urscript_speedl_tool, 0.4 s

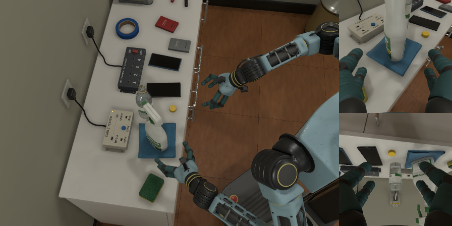R 128 1159 625, -63 78 0, 1 0 -100, 75, tips 18 -46 131, 19 46 131, -19 45 131, -19 -45 131. L -10 1207 395, -48 46 75, 84 0 54, 104, tips 18 60 131, 19 -60 131, -19 -60 131, -19 60 131. Camera 1314, -2 90 43, 100 2 0

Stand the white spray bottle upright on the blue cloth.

halt
